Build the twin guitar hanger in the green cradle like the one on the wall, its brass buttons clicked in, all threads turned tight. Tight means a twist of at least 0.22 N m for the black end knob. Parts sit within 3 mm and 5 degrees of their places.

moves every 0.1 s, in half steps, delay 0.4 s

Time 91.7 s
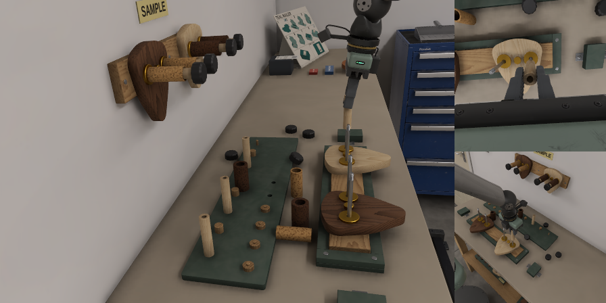C525 R564582471483598504525500597018e632476417

R500506500
hold
hold
R500500500500500500510
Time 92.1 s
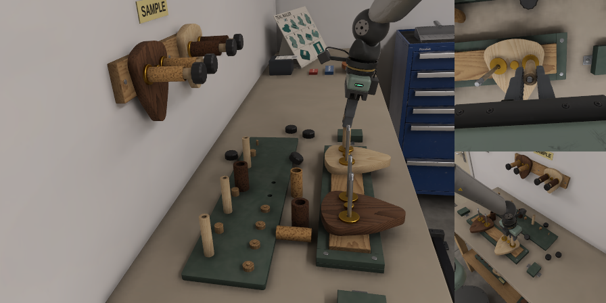C525 R564593471483598504525500597018e625478422

hold
hold
hold
R500482500
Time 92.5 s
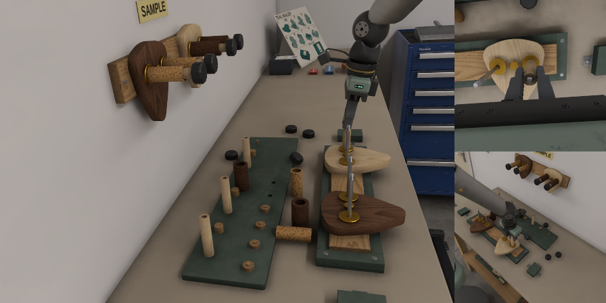C525 R564593471483598504525500597028e625478422

R500464500
R502456500
R496458500
R472472504
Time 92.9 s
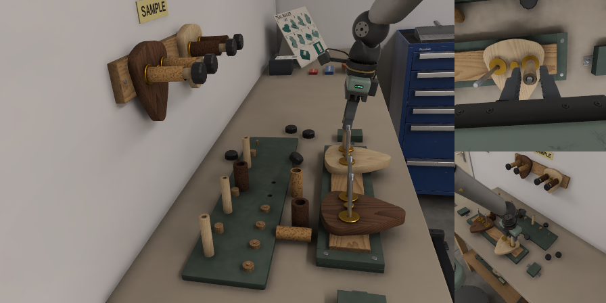C525 R564592471483598504525500597028e626477421

R444488507502500502500
R420502509502500504500
R408508507502498506503
R402514509502500508500
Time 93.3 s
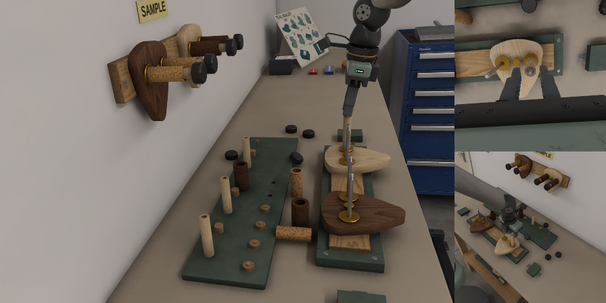C525 R561583472483598504525500597028e629477419

R402516509502500508500
R402516507502500506500
R402516509502500506500
R404516509502500506500
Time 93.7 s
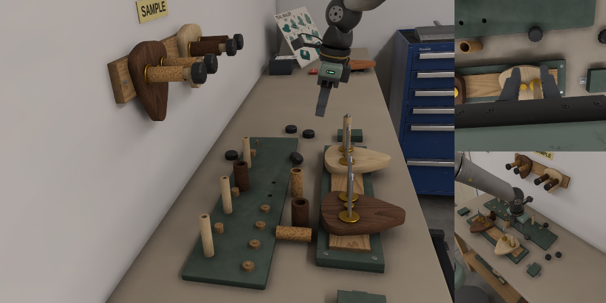C525 R542585473479598506525500597031e616480424

R406518509502500506500
R408518507502500508500
R418514507e444534507
R440510505500500504500
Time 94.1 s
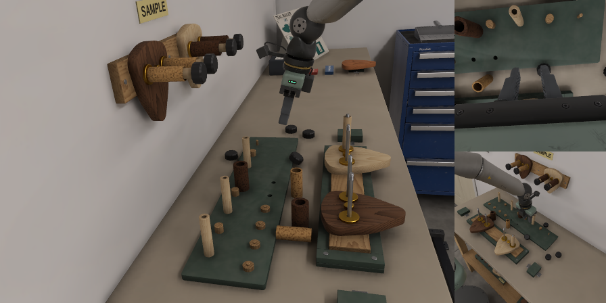C525 R520588475475597507525500597031e601487429

R460508501500500504500
R482502504
hold
R500500500
